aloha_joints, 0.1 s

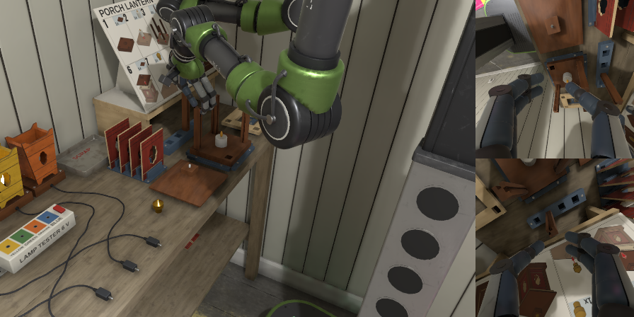R joints -15 29 61 -33 -102 -62, 634 -125 193, 13 7 -99, 23 97 10, 32, tips 0 -25 145, 12 24 147, -12 24 147. L joints -22 -1 105 8 -66 -165, 469 9 215, -13 -27 -96, 97 -22 -7, 34, tips 0 26 145, 12 -25 146, -12 -26 147. Torso joints 843. Base. Camera -115 742 668, 44 -71 -55, -83 -56 6
[-0.379, -0.017, 1.831, 0.135, -1.146, -2.879, 0.27, 0.000, 0.026, 0.145, 0.012, -0.025, 0.146, -0.012, -0.026, 0.147, -0.268, 0.509, 1.073, -0.577, -1.781, -1.089, 0.25, 0.000, -0.025, 0.145, 0.012, 0.024, 0.147, -0.012, 0.024, 0.147, 0.843, 0.000, 0.000, 0.000]

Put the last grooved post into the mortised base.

[-0.380, -0.018, 1.831, 0.135, -1.146, -2.878, 0.27, 0.000, 0.026, 0.145, 0.012, -0.024, 0.146, -0.012, -0.026, 0.147, -0.268, 0.512, 1.051, -0.575, -1.763, -1.077, 0.25, 0.000, -0.025, 0.145, 0.012, 0.024, 0.147, -0.012, 0.024, 0.147, 0.843, 0.000, 0.000, 0.000]
